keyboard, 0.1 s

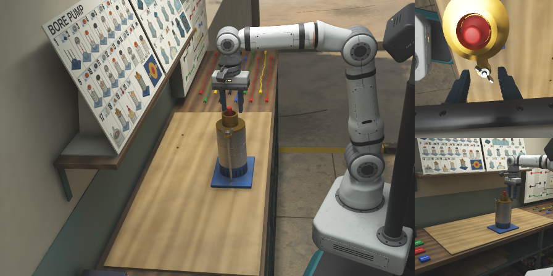R 24 652 1265, 0 100 -1, -97 0 24, 42. Base. Camera 871, -4 51 86, 100 9 0

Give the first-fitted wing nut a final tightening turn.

-
